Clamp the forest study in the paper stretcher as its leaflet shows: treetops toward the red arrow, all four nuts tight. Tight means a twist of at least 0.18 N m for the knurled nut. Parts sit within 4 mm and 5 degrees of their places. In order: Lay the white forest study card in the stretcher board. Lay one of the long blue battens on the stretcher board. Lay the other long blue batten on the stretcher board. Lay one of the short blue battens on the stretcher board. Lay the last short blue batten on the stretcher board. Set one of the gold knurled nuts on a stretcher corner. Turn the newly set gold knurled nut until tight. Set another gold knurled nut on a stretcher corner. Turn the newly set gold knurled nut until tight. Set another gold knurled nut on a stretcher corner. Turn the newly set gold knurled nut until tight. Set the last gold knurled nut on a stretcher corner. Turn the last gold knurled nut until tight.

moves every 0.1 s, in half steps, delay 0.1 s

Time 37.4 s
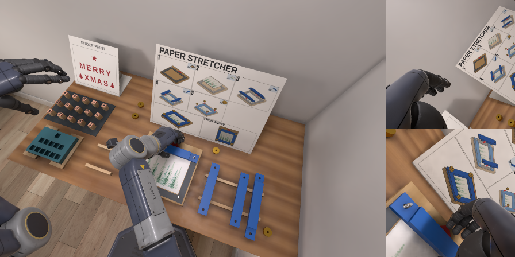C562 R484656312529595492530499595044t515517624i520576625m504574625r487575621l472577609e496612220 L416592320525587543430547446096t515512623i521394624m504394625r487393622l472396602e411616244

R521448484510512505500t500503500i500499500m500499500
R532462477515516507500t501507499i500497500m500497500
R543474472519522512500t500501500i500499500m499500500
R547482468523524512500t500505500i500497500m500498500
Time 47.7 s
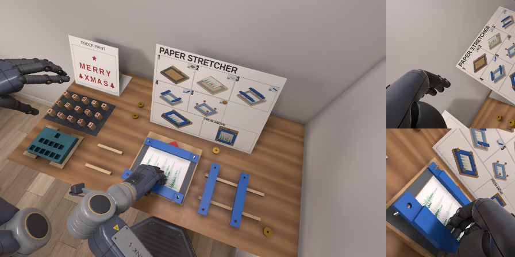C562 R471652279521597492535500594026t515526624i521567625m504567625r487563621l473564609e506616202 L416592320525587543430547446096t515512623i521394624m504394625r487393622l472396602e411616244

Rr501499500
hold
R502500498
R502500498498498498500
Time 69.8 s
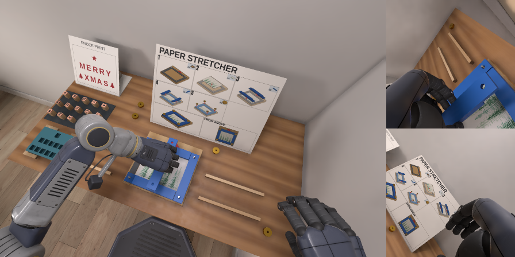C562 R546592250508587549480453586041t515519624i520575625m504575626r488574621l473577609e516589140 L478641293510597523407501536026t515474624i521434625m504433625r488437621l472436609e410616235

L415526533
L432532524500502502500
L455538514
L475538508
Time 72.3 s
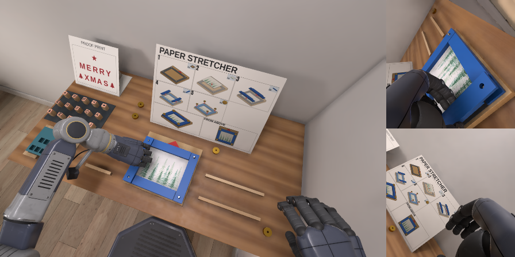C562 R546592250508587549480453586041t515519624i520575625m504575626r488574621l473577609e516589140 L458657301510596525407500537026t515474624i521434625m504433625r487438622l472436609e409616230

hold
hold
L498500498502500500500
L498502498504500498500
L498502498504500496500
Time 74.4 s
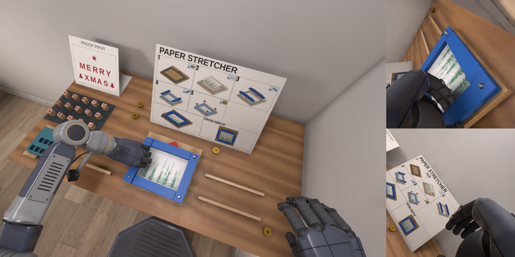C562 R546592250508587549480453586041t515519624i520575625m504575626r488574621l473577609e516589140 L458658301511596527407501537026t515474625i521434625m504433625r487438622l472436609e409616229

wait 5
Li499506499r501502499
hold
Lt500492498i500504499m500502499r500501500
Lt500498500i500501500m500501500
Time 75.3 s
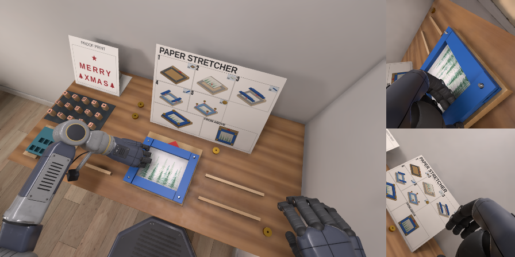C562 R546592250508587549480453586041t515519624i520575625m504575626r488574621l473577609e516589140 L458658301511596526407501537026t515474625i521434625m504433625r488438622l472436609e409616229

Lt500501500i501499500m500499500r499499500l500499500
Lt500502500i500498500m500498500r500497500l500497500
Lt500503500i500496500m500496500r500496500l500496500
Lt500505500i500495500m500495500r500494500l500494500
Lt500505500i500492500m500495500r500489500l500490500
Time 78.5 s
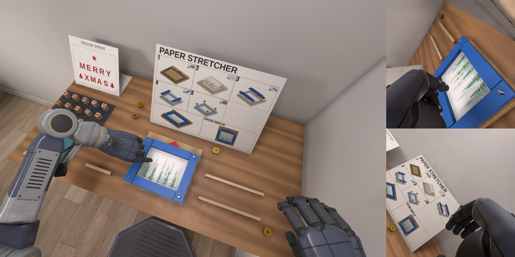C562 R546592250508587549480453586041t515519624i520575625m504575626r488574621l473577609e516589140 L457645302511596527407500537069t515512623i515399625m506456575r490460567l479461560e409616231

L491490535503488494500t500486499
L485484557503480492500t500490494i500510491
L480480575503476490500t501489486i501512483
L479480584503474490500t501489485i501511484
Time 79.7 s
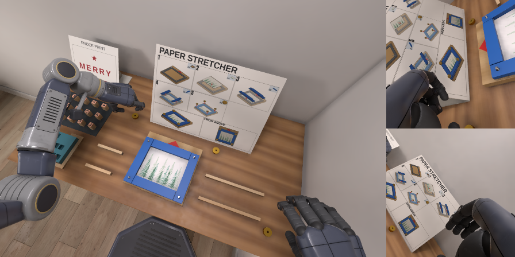C562 R546592250508587549480453586041t515519624i520575625m504575626r488574621l473577609e516589140 L448644344503599511401504491022t516479606i517427607m506456574r490460566l479461559e413610264

L491530539486486505500i500502500r500500499
L494536524492492503500t501498499i501505499m500500497r500500498l500500498
L497536510496496502500t501500500i500500501m500501500r500499500l500501500
L498528502t500501500r500500501l500500501
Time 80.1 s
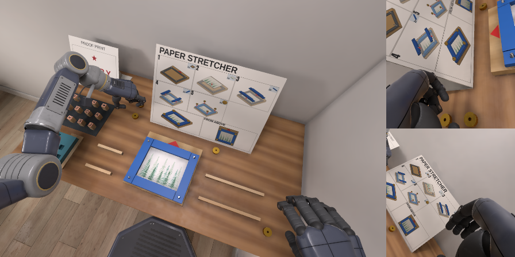C562 R545592250508587549480453586041t515519624i520575625m504575626r488574621l473577609e516589140 L447651351500600500402500482021t516479606i517430607m506456573r490460565l479461558e414604274

L498516498m500500501
Li500499500
L500500498
hold
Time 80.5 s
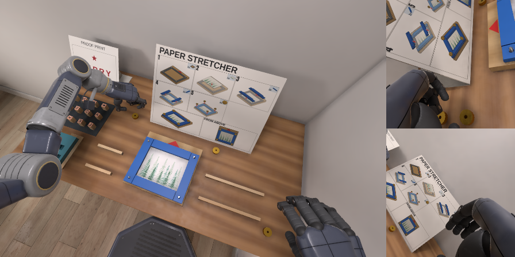C562 R545592250508587549480453586041t515519624i520575625m504575626r488574621l473577609e516589140 L446654351500600500402500481023t516480606i517427608m506456574r490460566l478461560e414604274

hold
L498506500
L498514498
L500522498
L500530498
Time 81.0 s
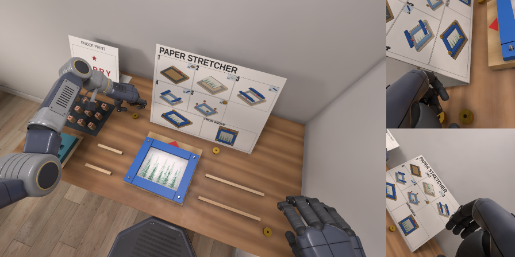C562 R546592250508587549480453586041t515519624i520575625m504575626r488574621l473577609e516589140 L446656351500600500402500481023t516480606i517427608m506456574r490460566l478461560e414604274

L498536498
L498536498
L498532498
L500524498
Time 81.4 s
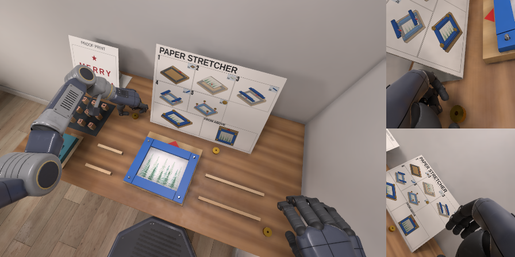C562 R546592250508587549480453586041t515519624i520575625m504575626r488574621l473577609e516589140 L446664351500600500402500481023t516480606i517427608m506456574r490460566l478461560e414603275

L500518498
L500510498
L500504498
hold
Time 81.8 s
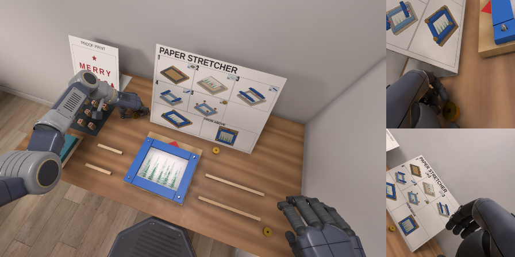C562 R545592250508587549480453586041t515519624i520575625m504575626r488574621l473577609e516589140 L447668351500600500402500481023t516480606i517427608m506456574r490460566l478461560e414603276

hold
hold
Lt501496500i501505500
hold
Lt501496500i501505500
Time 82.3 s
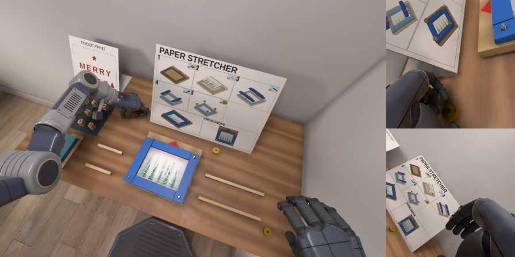C562 R546592250508587549480453586041t515519624i520575625m504575626r488574621l473577609e516589140 L447668351500600500402500481020t517478606i517429608m506456574r490460566l478461560e414603275

Lt500497500i500505500
Li500505500
Lt500498500i500505500
Lt500497500i500505500
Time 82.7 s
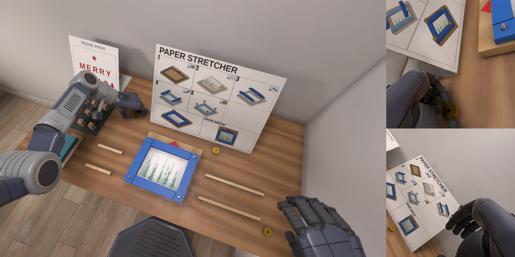C562 R545592250508587549480453586041t515519624i520575625m504575626r488574621l473577609e516589140 L447668351500600500402500481014t517474606i518435608m506456574r490460566l478461560e414603275

Lt500500499i500501499
Lt500498499i500503498m500500499r500500498l501500498
Lt501496498i501504497m500500497r500500497l501500497
hold
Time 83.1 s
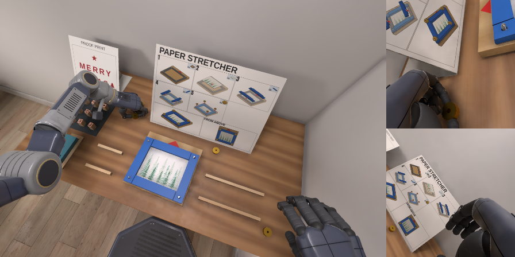C562 R546592250508587549480453586041t515519624i520575625m504575626r488574621l473577609e516589140 L447668351500600500402500481012t517474606i518436608m506456573r490460565l479461559e414603275

Lt500496499i501506498m500500497r500500497l501500497
L498496498m500500497r500500497
L498494498i501506498m500500497r500500497l500500498
L498486498m500500497r500500497l500500498
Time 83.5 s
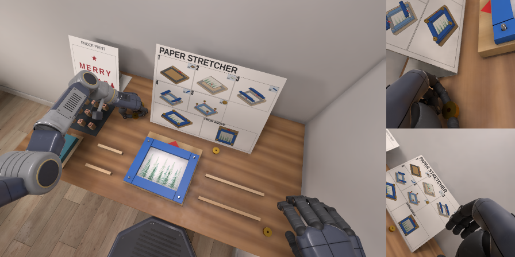C562 R545592250508587549480453586041t515519624i520575625m504575626r488574621l473577609e516589140 L447668351500600500402500481011t517472606i518436608m506456569r490460562l479461556e414603275

L500474498
L500460498500502500500m500500497r500499497l500499498
L498446498
L498436500m500500497l500499498
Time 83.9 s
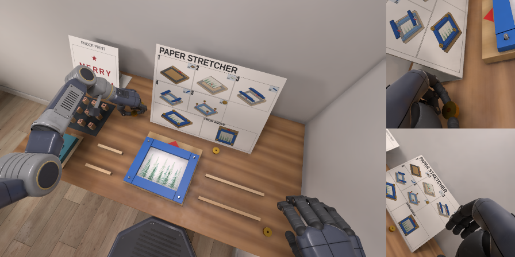C562 R545592250508587549480453586041t515519624i520575625m504575626r488574621l473577609e516589140 L447661351500600500402500482010t517472606i518436608m506456566r491460559l479460553e414604275

L498434500m500499498r499499498
L500444498
L500460498
L500476498m500499499r500498499l500499499
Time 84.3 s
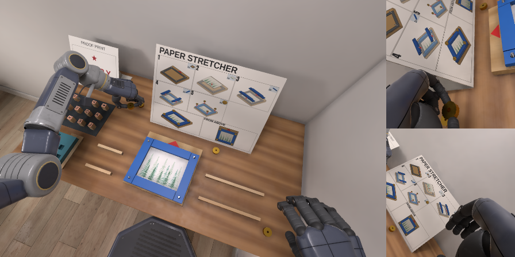C562 R545592250508587549480453586041t515519624i520575625m504575626r488574621l473577609e516589140 L447649351500600500402500482011t517472606i518436608m506455563r490459557l479459552e414604274

hold
hold
hold
Rt500499500i500501500m500499499
Rt500493501i500509502m500490495r500495498l500499500
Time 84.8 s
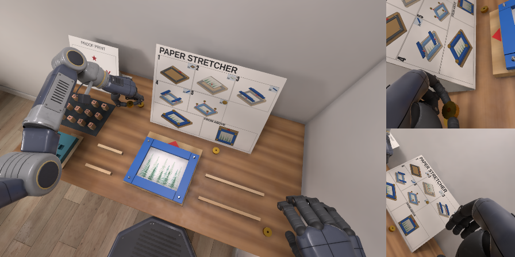C562 R545592250508587549480453586041t515519624i520575625m504575625r488574621l473577609e516589140 L447647351500600500402500482011t517472606i518436608m506455563r490457556l478458551e414603275

Rt500482501i497520501m501477480r500481487l503485496
Rt500474499i495525499m502471461r502466464l506466481
Rt500476498i495521497m502480457r502472455l506466463
Rm501493472r502486464l503480459
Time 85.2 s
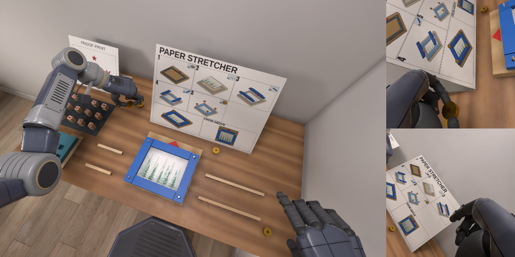C562 R545592250508587549480453586059t515498625i517598626m505546595r489545597l477550598e516589140 L447647351500600500402500482011t517472606i518436608m506455563r490457556l478458551e414603275

Rl501495471
Rm500500496l500500487
Rr500501495l501500495
Rl500500498
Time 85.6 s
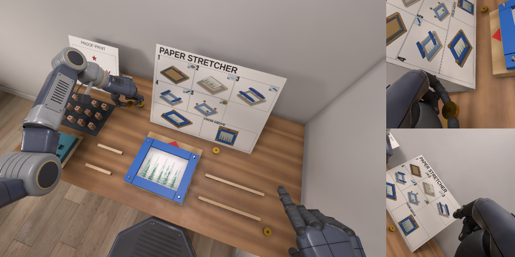C562 R545592250508587549480453586071t515488623i515604624m506544575r490539570l479539561e516589140 L447647351500600500402500482011t517472606i518436608m506455563r490457556l478458551e414603275

R494504501t500512501i500493501 L501496492502498498500
R485514507500504502500t500516500i500488501 L508490481506496497500
R472530518497508506500i500488501 L519486464510492495500
R459548531495512508500t500505500i500493499 L529478442515486493500
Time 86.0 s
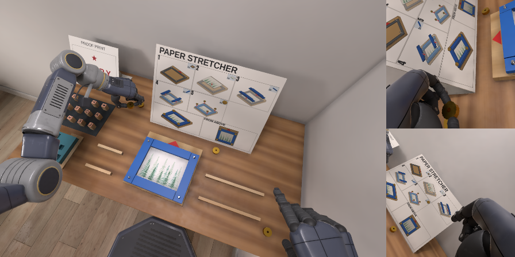C562 R544595252508587549482453587053t515501624i515594627m506543574r490540567l479539560e515590141 L448646349502600503402502480011t517472606i518436608m506455563r490457556l478458551e414605272

R446562542493514509500t500503500i500503500 L539478425513482493500
R438568545493516509500t500507500i500498500m500500498r500501498l500500498 L545486416506480495500
R438570547491518511500t500501500i500500499m501500500r500500499l500500499 L547502418496480500500
R438568549491518513500t500503501i500494500m500500499r500500499 L545518426488482505500
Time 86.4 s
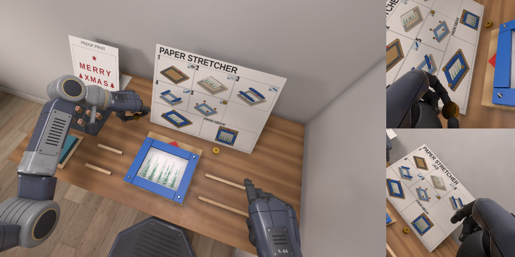C562 R532609261507590543495457590045t515508624i515591626m506544573r490540565l478539559e510594144 L457642333505599511406508467011t517472606i518436608m506455563r490457556l478458551e414614252

R440566549490516517500t500506501i500492500m500500497r500500497l501501498 L537532439484484505500
R446562546488514521500t498498499i500500498m500500501r500500501l500500501 L524540458486490503500
R450558540484512525500i500503498l500500501 L512538475492494501500
R455554538483512529500 L505530488
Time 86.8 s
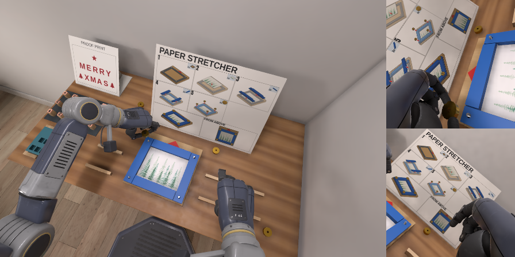C562 R519623271498594535512466593041t514509624i515586625m506543573r490540565l479539559e504602154 L464650321501600501410501457011t517472606i518436608m506455563r490457556l478458551e413616243

R457554536483512531500t500497500 L500520496
R457554536483510531500 L500508498
R457554536483510531500
R457554536483512531500t501500500
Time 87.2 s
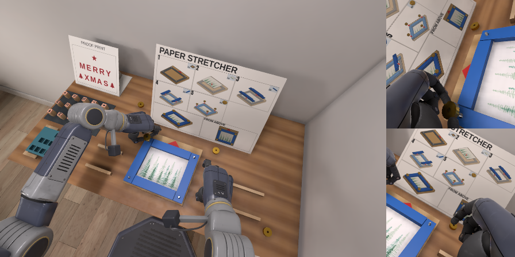C562 R509636280479595523526483595047t514504623i515589624m506543574r490540566l478539559e503609166 L464654320501600500410501456011t517472606i518436608m506455563r490457556l478458551e413616241

R461554531485510529500
R472552524488508523500
R481546516493506513500
R489534507497502506500
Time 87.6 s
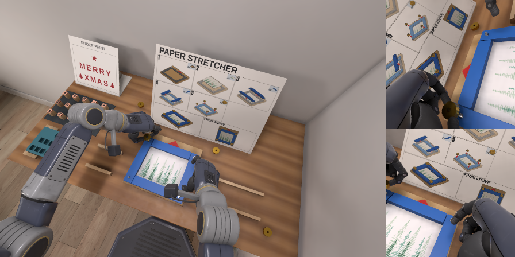C562 R501647286462591515535499594047t514504623i515589624m506543574r490540566l478539559e505613176 L464654320501600500410501457011t517472606i518436608m506455563r490457556l478458551e413616241

R496520500
hold
hold
R500500498
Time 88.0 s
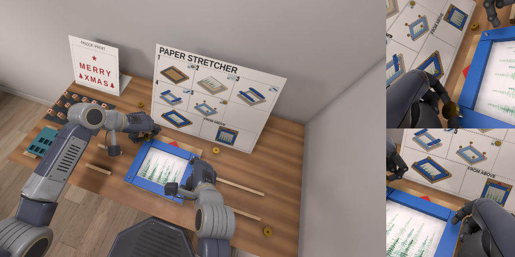C562 R500651287461591515535500594047t514504623i515589624m506543574r490540566l478539559e505613177 L464653320501600500410501457011t517472606i518436608m506455563r490457556l478458551e413616241

hold
R500502498 L498500500
R500506498 L498506500500500502500
R500512498498502502500 L500512500
R500518498 L500516498
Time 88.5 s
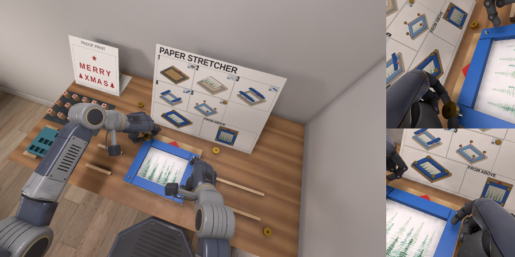C562 R500652287461591515535500594047t514504623i515589624m506543574r490540566l478539559e505613176 L464655320500600500410500457011t517472606i518436608m506455563r490457556l478458551e413616241

R500518500498500502500 L498518498
R500516498 L498516498
R500512498 L500510498
R498510498 L500506498
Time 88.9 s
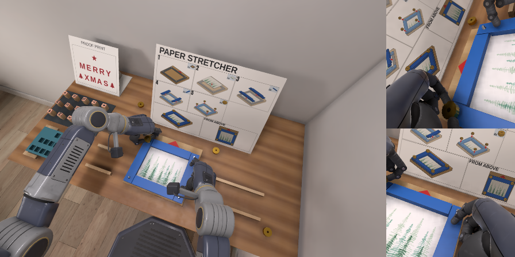C562 R501656287459590514536502593047t514504623i515589624m506543574r490540566l478539559e505613177 L464658320500600500410500457011t517472606i518436608m506455563r490457556l478458551e412616241

R498514498t501500500 L500504498
R498516498
Rt501500500
R496516496
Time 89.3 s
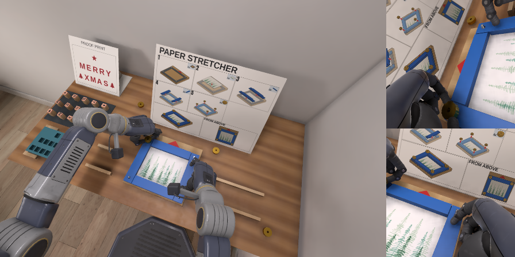C562 R501656287459590514535501594047t516503623i516588624m506543574r490540566l478539559e505613177 L464659320500600500410500457011t517471606i518436608m506455563r490457556l478458551e413616241

Rt501501500
Ri498502501
hold
Ri498503500 Lt500497499i500502499m500500501r500500501l500500501
Lt500502500i500496500m500500502r500501502
Lt500503500i500496500m500500503l500501502
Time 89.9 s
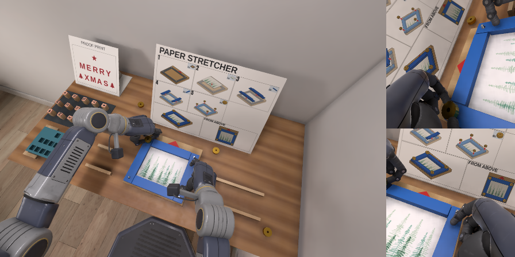C562 R501656287460590516536500593047t517504623i515588625m506543574r490540566l478539559e505613177 L464659320500600500410500457011t517471606i518436608m506455563r490457556l478458551e413616241

Ri498504500 Lt501503500r500501502l501501502
Rt499501499 Lt502501500m500500502r500500502l501501502
Li499499500m500500502r500500502
Li499500500l500500501
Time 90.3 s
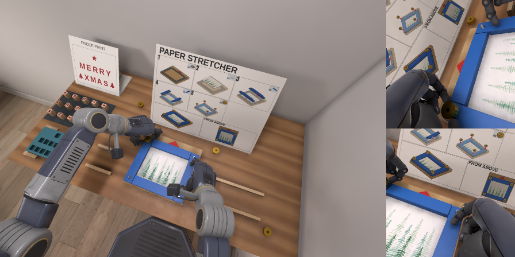C562 R501656287460590515535500593047t517504623i515588624m506543574r490540566l478539559e505613177 L464659320500600500410500457016t518474606i518432608m506455566r490458559l478459553e412616241

Rt497501500 L500500502t500498500i500503500m500500502r500500501l500500501
Rt495500500i498505499 Lt500495499i501507499r500500501
Lt500492498i501509498r500500501
Rt497500500 L500500500t498493498i501508498
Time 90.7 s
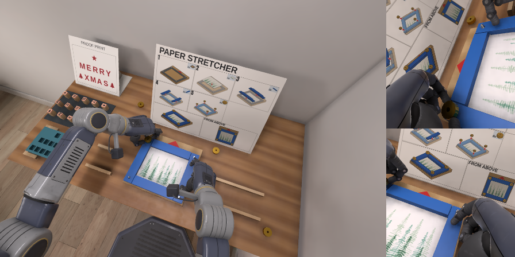C562 R501656287460590516536500593046t516505623i515588624m506543574r490540566l478539559e505613177 L464659320500600500410500457013t519472606i517434608m506455568r490458560l478460555e413616241

Rt496500500 Lr500500501l501500501
Lt497494498i502507497
Ri499505500 Lt496494498i503507497m500500501
Rt496500501 Lt495493498i505508497
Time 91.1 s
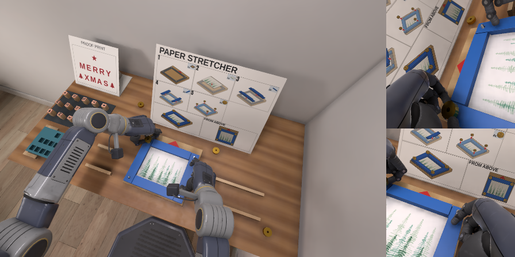C562 R501656287460590515536500593046t516505623i514589624m506543574r490540566l478539559e505613177 L464659320500600500410500457011t517471606i518436608m506455568r490458561l479460556e412616241

Lt495492498i505508497
Rt496499501 Lt496491498i504509497
Lt497491498i502509497
Rt496498500 Li501508497
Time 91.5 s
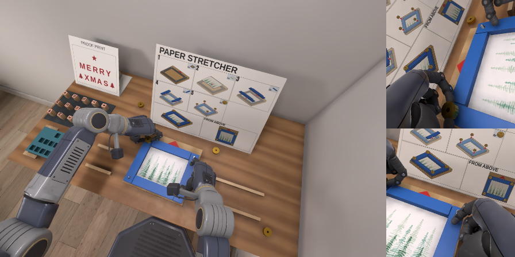C562 R501656287459590515536501593046t516505624i515590624m506543574r490540566l478539559e505613177 L464659320500600500410500457008t510469606i525437608m506455569r490458561l479460556e412616241

Lt497499500i503502500
Lt496502500i503498500
Rt497497500 Lt496503500i502497500
Lt500504500i499496500
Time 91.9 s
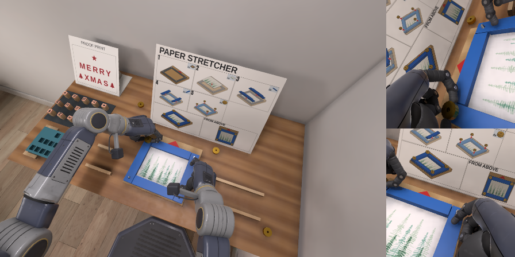C562 R501656287459590515536501593047t516505624i515590624m506543574r490540566l478539559e505613177 L464659320500600500410500456006t505468607i530439609m506455569r490458561l479460556e412616241

Ri500503500 Lt507504500i494495500
Lt513504500i489495500
Rt497497499 Lt513503500i488496500
Rt496497499 Lt509500499i493500499
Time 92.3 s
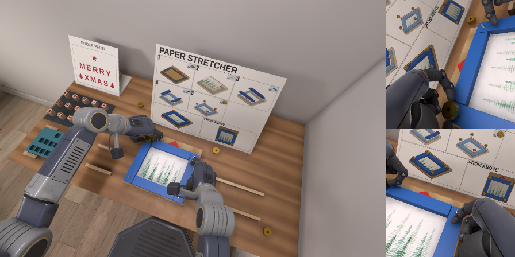C562 R501656287459590515536501593048t516504624i515590624m506543574r490540566l478539559e505613177 L464659320500600500410500457014t510473607i525433609m506455569r490458561l479460556e413616241

Ri499502500 Lt504496499i497505499
Rt497498500 Lt501493498i500509498
Lt499493498i501509498
Ri499501500 Lt498494499
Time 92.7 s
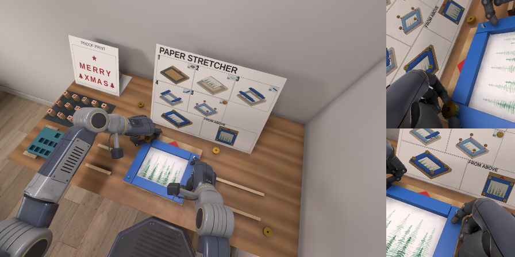C562 R501656287460590515536500593048t516504623i515590624m506543574r490540566l478539559e505613177 L464659320500600500410500457012t519472606i517435608m506455569r490458561l479460556e413616241

Rt496498500 Lt498494499i502507498
Lt497493498i503507497
Lt496493498i504507498
Lt495492498i504508498
Ri499500500 Lt495491498i504509497
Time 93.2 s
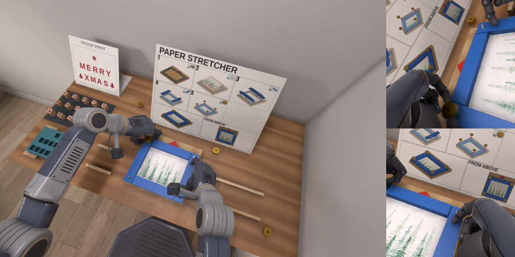C562 R501656287459590515536501593048t516504624i515590624m506543574r490540566l478539559e505613177 L464659320500600500410500457011t515471607i520436608m506455569r490458561l479460556e412616241

Lt496491498i503509497
Lt498491498
Lt497498500i503503500
Ri499500500 Lt497500500i503500500
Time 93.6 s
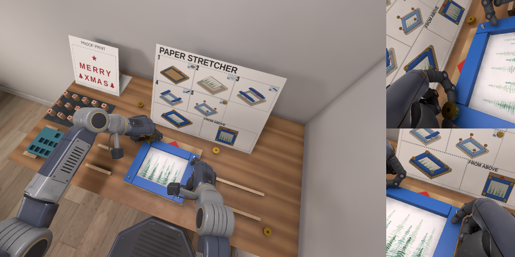C562 R501656287459590515536501593048t516504624i515590624m506543574r490540566l478539559e505613177 L464659320500600500410500457006t507468607i528438608m506455569r490458561l479460556e412616241

Lt496503500i503498500
Ri499499500 Lt499503499i501497499
Lt504504499i496495499
Lt511504500i490495500
